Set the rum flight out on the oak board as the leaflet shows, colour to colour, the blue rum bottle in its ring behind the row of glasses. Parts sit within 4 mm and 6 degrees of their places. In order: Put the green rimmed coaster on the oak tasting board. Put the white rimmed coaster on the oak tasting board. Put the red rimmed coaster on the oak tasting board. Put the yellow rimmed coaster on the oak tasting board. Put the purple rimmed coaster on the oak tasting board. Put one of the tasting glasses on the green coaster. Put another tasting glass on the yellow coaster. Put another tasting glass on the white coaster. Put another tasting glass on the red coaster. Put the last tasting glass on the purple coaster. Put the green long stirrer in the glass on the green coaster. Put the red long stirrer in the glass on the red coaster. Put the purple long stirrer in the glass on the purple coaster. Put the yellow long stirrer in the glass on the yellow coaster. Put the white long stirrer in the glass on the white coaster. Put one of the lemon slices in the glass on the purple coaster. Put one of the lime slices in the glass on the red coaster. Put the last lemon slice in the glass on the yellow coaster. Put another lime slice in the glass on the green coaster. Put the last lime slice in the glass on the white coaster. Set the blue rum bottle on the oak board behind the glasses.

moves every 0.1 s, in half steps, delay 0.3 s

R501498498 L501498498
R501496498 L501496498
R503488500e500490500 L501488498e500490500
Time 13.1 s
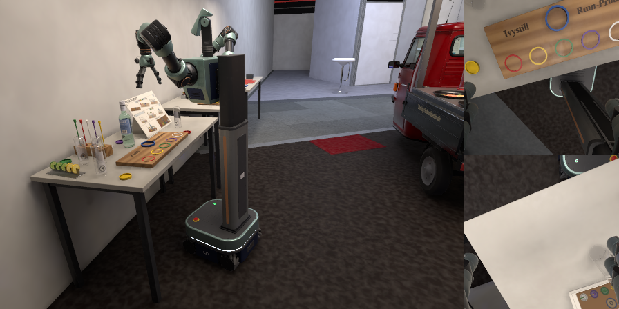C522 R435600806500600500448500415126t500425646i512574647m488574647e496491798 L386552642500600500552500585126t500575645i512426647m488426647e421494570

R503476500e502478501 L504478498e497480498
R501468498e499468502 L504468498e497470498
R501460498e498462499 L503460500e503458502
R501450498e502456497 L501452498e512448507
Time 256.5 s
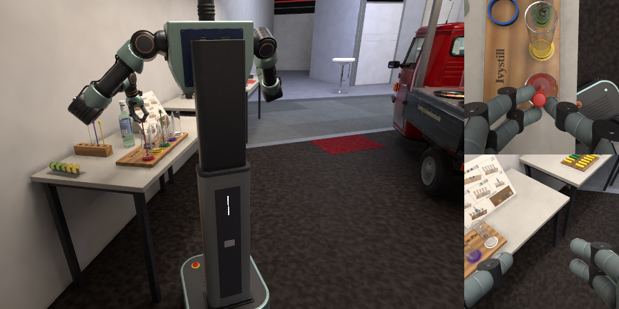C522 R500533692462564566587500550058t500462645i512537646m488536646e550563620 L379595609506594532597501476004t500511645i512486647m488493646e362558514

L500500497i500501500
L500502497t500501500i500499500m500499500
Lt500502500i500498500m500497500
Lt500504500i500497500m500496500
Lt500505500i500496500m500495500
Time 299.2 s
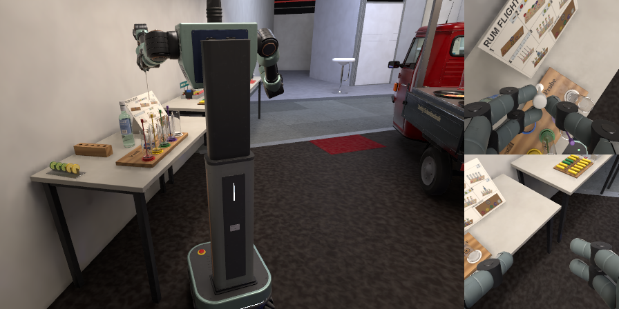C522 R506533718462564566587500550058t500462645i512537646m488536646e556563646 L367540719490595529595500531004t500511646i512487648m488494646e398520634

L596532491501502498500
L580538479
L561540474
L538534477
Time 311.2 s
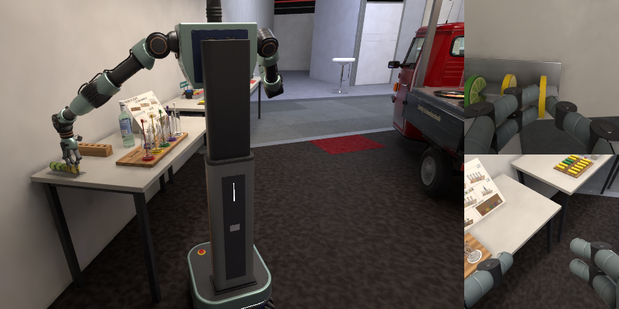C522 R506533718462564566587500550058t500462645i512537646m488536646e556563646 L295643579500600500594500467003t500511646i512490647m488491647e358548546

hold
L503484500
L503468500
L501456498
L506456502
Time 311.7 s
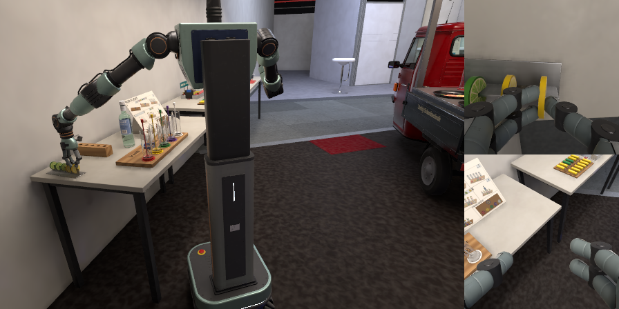C522 R506533718462564566587500550058t500462645i512537646m488536646e556563646 L295643579500600500594500467002t500510645i512491646m488491646e358548546

L519468518497502500500
L533484536496504502500
L545494556493504502500
L556498572493504502500
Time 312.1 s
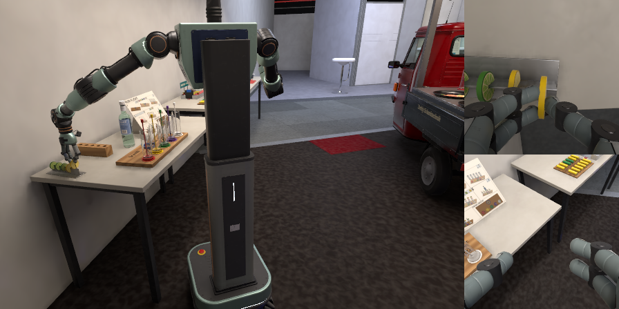C522 R506533718462564566587500550058t500462645i512537646m488536646e556563646 L295635580500600500594500467002t500510645i512491646m488491646e356542540

L564498583493506502500
L567496586492506504500
L565496586492506504500
L566494587492506504500
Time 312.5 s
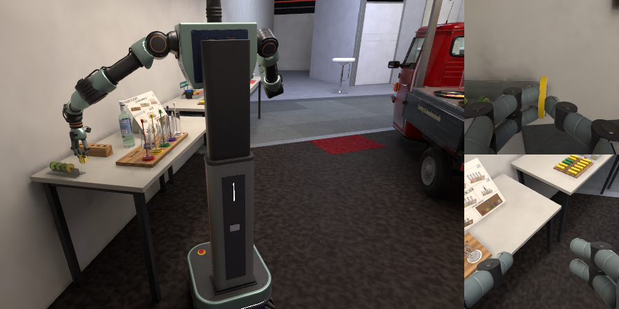C522 R506533718462564566587500550058t500462645i512537646m488536646e556563646 L305634593498600495593500464002t500510645i512491646m488491646e358548543

L565492586493506502500
L565490589493506502500
L564488591493506502500
L563484592495506503500
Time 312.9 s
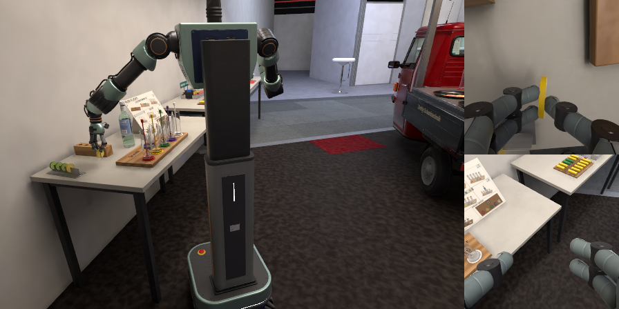C522 R506533718462564566587500550058t500462645i512537646m488536646e556563646 L319633612495599489591500459002t500510645i512491646m488491646e366560555

L559480590496504502500
L558476588496504502500
L555468589
L551462588500504500500
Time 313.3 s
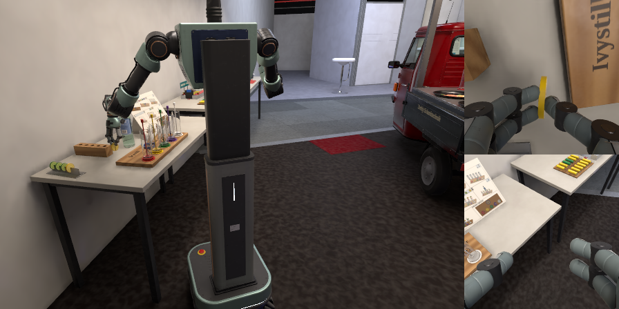C522 R506533718462564566587500550058t500462645i512537646m488536646e556563646 L333631632493599485590500456002t500510645i512491646m488491646e376568574

L546456584
L545450586503502500500
L542446583506500499500
L541442580
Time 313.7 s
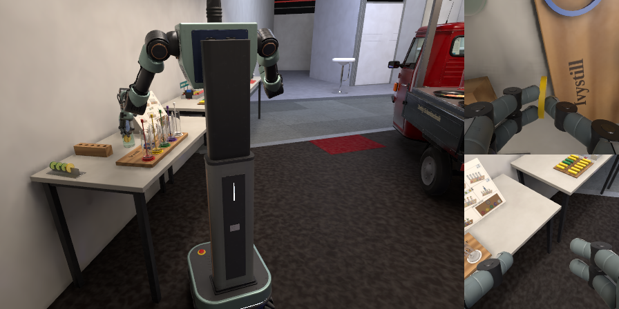C522 R506533718462564566587500550058t500462645i512537646m488536646e556563646 L344624652492598484588499453002t500510645i512491646m488491646e385567592

L541440578505498497500
L542436576508496496500
L545434573508496496500
L549436574508494496500
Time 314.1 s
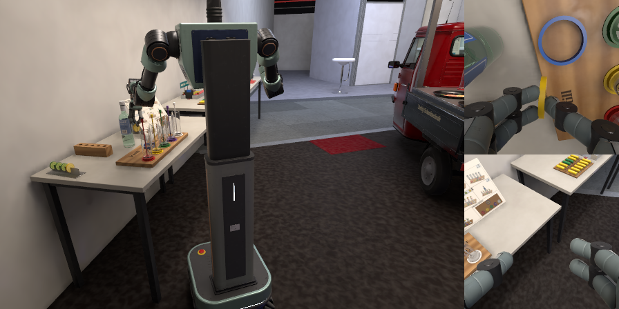C522 R506533718462564566587500550058t500462645i512537646m488536646e556563646 L353613671493599486588500453002t500510645i512491646m488491646e390560608

L557442570510490497500
L567446567510488497500
L576456562508486496500
L585470554508484496500
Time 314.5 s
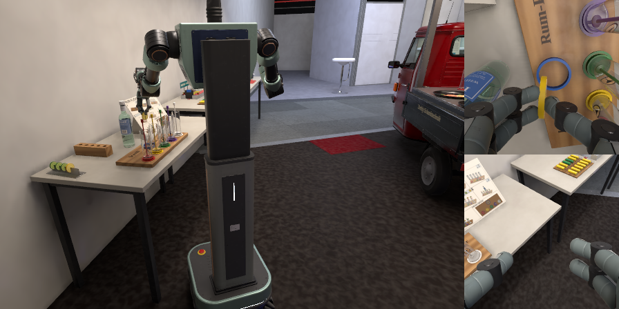C522 R506533718462564566587500550058t500462645i512537646m488536646e556563646 L363599687496600492590500457002t500510645i512491646m488491646e396550620

L592484544507482498500
L594496533506482499500
L582508516504484498500
L564516499504486498500
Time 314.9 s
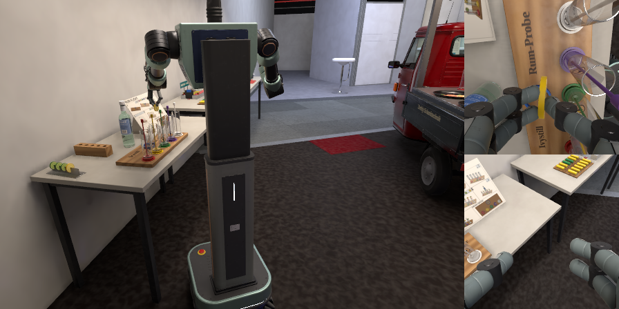C522 R506534718462564566587500550058t500462645i512537646m488536646e556563646 L380591701499600498595500468002t500510645i512491646m488491646e405544627

L537518486
L514516478500496500500
L502508484
L499502492
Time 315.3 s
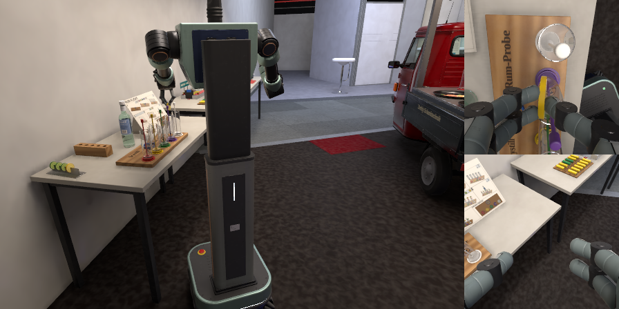C522 R506534718462564566587500550058t500462645i512537646m488536646e556563646 L397594704500600500598500478002t500510645i512491646m488491646e414548626

hold
hold
hold
hold
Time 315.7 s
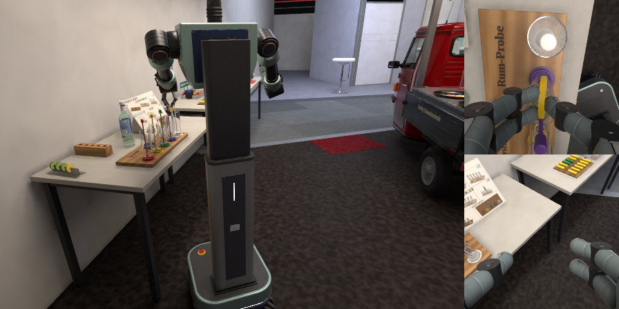C522 R506533718462564566587500550058t500462645i512537646m488536646e556563646 L397596702500600500598500480002t500510645i512491646m488491646e414550625

hold
L497498495
hold
hold
hold
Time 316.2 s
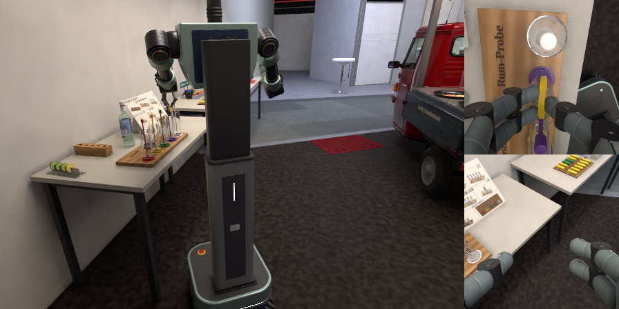C522 R506533718462564566587500550058t500462645i512537646m488536646e556563646 L397596702500600500598500480002t500510645i512491646m488491646e414550625

L498500480502500501500
L497502468502500504500
L498502473
L500504490
L500508497
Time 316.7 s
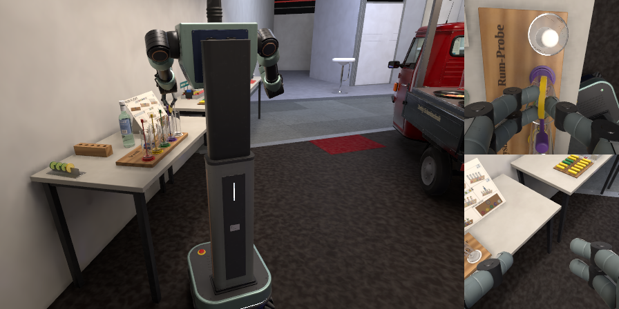C522 R506534719462564566587500550058t500462645i512537646m488536646e556563646 L396596699499600500598501479002t500510645i512491646m488491646e415555622

L498512499
L498514499
L500514497
L501516496
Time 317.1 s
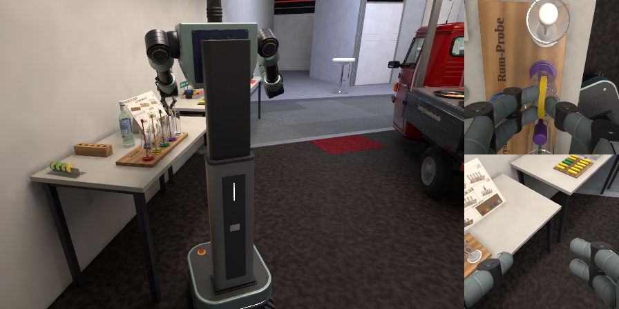C522 R506533718462564566587500550058t500462645i512537646m488536646e556563646 L396598697498600501598502479002t500510645i512491646m488491646e415556621

L501516496
L500516497
L498512499
L500508497
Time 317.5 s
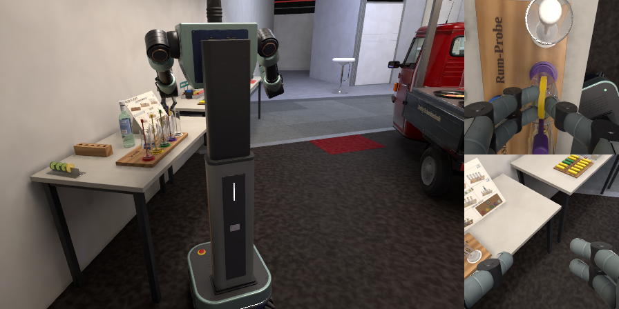C522 R506533718462564566587500550058t500462645i512537646m488536646e556563646 L396602697498600500598502479002t500510645i512491646m488491646e415556620

L500504497
L500500497
L500498497
hold
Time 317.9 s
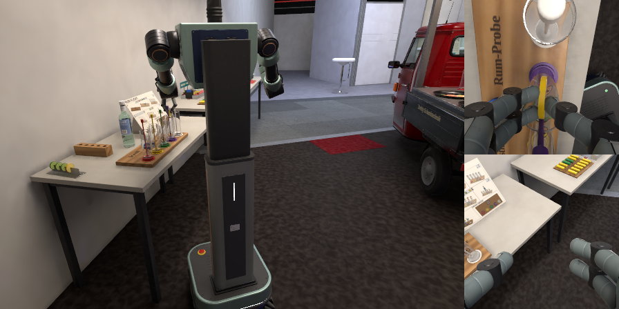C522 R506534718462564566587500550058t500462645i512537646m488536646e556563646 L396604698498600500598502480002t500510645i512491646m488491646e415557620

hold
Lt500498499i500502499m500503499
Lt500501500i500501500m500501500
Lt500502500i500498500m500498500
Lt500502500i500497500m500497500
Lt500503500i500495500m500495500
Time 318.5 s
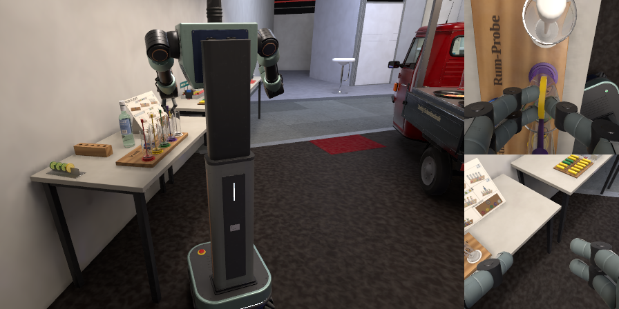C522 R506534718462564566587500550058t500462645i512537646m488536646e556563646 L396605698498600500598502480003t500511645i512491646m488491647e415557620

Lt500504500i500495500m500495500
Lt500504500m500496500
Lm500497500
hold
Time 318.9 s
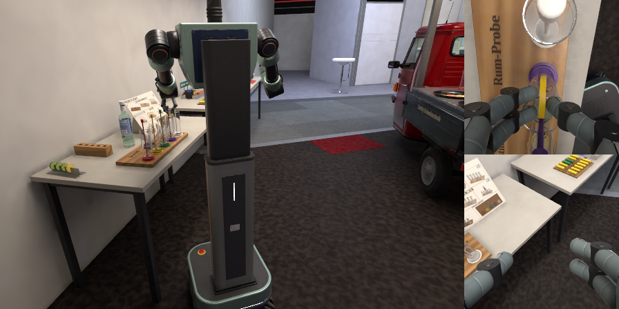C522 R506534718462564566587500550058t500462645i512537646m488536646e556563646 L396605698498600500598502480011t500514645i512487646m488487647e415557620

Li500499500
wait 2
R513506500497498498500t500508500i500492500m500492500 L500484500
R529516505494496495500t500512500i500488500m500488500 L501468506
R548528510491496495500t500512500i500488500 L501458508503500500500
